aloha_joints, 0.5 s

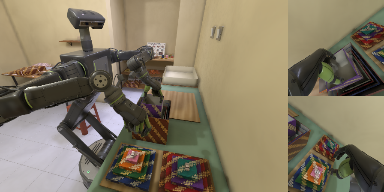R joints 102 84 -90 115 -104 69 -146, 454 -383 238, -1 0 -100, 100 0 -1, 38, tips 15 20 124, 24 74 126, 6 73 125, -10 40 66, -22 39 60. L joints 98 -1 -90 93 61 -93 94, 465 -113 221, 0 0 -100, -100 -3 0, 49, tips 15 -3 125, 15 -90 126, 6 -44 74, -10 -40 66, -21 -38 55. Torso joints 414. Base. Camera 574 -729 581, -22 85 -47, 97 25 0
[1.710, -0.012, -1.568, 1.614, 1.062, -1.615, 1.645, 0.51, 0.015, -0.003, 0.125, 0.015, -0.090, 0.126, 0.006, -0.044, 0.074, -0.010, -0.040, 0.066, -0.021, -0.038, 0.055, 1.779, 1.460, -1.577, 2.013, -1.811, 1.199, -2.544, 0.40, 0.015, 0.020, 0.124, 0.024, 0.074, 0.126, 0.006, 0.073, 0.125, -0.010, 0.040, 0.066, -0.022, 0.039, 0.060, 0.414, 0.000, 0.000, 0.000]

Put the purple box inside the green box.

[1.596, -0.016, -1.675, 1.620, 0.943, -1.539, 1.712, 0.65, 0.014, 0.005, 0.124, 0.015, -0.100, 0.124, 0.006, -0.044, 0.074, -0.010, -0.040, 0.066, -0.020, -0.038, 0.055, 1.777, 1.461, -1.579, 2.014, -1.813, 1.196, -2.543, 0.39, 0.015, 0.021, 0.124, 0.024, 0.074, 0.125, 0.006, 0.073, 0.125, -0.010, 0.041, 0.066, -0.021, 0.039, 0.060, 0.415, 0.000, 0.000, 0.000]
